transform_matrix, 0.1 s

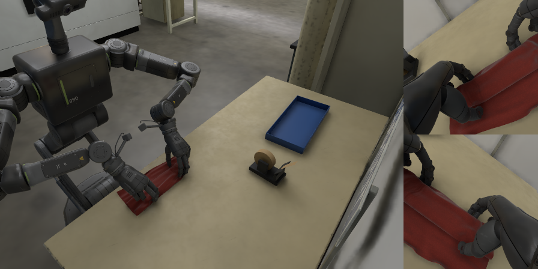R 518 -83 818, 6 18 -98, 99 13 8, 60, tips 15 11 124, 24 86 125, 6 86 125, -10 40 66, -21 39 60. L 517 68 817, 6 -19 -98, -99 14 -8, 58, tips 15 -12 124, 24 -86 125, 6 -85 125, -10 -40 66, -21 -39 59. Base. Camera 1045 -429 1592, -48 60 -64, 78 63 0
right matrix: -0.146 0.987 0.059 0.518 0.974 0.134 0.180 -0.083 0.170 0.084 -0.982 0.818; gripper: 0.060; thumb: 0.015 0.011 0.124; index: 0.024 0.086 0.125; middle: 0.006 0.086 0.125; ring: -0.010 0.040 0.066; little: -0.021 0.039 0.060
left matrix: -0.152 -0.987 0.057 0.517 -0.973 0.139 -0.186 0.068 0.176 -0.084 -0.981 0.817; gripper: 0.058; thumb: 0.015 -0.012 0.124; index: 0.024 -0.086 0.125; middle: 0.006 -0.085 0.125; ring: -0.010 -0.040 0.066; little: -0.021 -0.039 0.059
base: 0.000 0.000 0.000

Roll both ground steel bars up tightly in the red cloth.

right matrix: -0.147 0.987 0.059 0.496 0.975 0.134 0.180 -0.083 0.170 0.083 -0.982 0.813; gripper: 0.063; thumb: 0.015 0.007 0.124; ring: -0.010 0.040 0.065; little: -0.022 0.039 0.059
left matrix: -0.151 -0.987 0.055 0.495 -0.973 0.139 -0.184 0.067 0.174 -0.081 -0.981 0.814; gripper: 0.060; thumb: 0.015 -0.009 0.125; index: 0.024 -0.084 0.125
